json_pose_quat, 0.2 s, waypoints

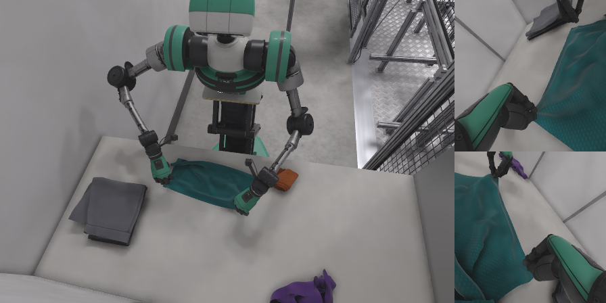R 463 -210 899, 0 1 -100, 86 50 0, 0, tips 13 48 121, 23 48 125, 3 51 126, -13 50 121, -28 53 109. L 533 137 898, 0 -1 -100, -68 73 -1, 0, tips 15 -41 124, 22 -52 126, 3 -49 127, -13 -47 122, -28 -49 110. Base. Camera 855 219 1950, -47 -16 -87, -20 98 -8
{"right": {"position": [0.463, -0.210, 0.899], "rotation": [0.004, -0.499, -0.867, -0.003], "gripper": 0.000, "thumb": [0.013, 0.048, 0.121], "index": [0.023, 0.048, 0.125], "middle": [0.003, 0.051, 0.126], "ring": [-0.013, 0.050, 0.121], "little": [-0.028, 0.053, 0.109]}, "left": {"position": [0.533, 0.137, 0.898], "rotation": [0.003, 0.367, -0.930, 0.006], "gripper": 0.000, "thumb": [0.015, -0.041, 0.124], "index": [0.022, -0.052, 0.126], "middle": [0.003, -0.049, 0.127], "ring": [-0.013, -0.047, 0.122], "little": [-0.028, -0.049, 0.110]}, "base": [0.000, 0.000, 0.000]}

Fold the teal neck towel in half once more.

{"right": {"position": [0.462, -0.210, 0.899], "thumb": [0.011, 0.036, 0.122], "index": [0.025, 0.058, 0.128], "middle": [0.002, 0.058, 0.128], "ring": [-0.013, 0.058, 0.123], "little": [-0.029, 0.058, 0.110]}, "left": {"position": [0.533, 0.136, 0.897], "rotation": [0.002, 0.371, -0.929, 0.007], "thumb": [0.020, -0.079, 0.102], "index": [0.018, -0.029, 0.115], "middle": [0.005, -0.036, 0.119], "ring": [-0.013, -0.048, 0.122]}, "base": [0.000, 0.001, -0.001]}
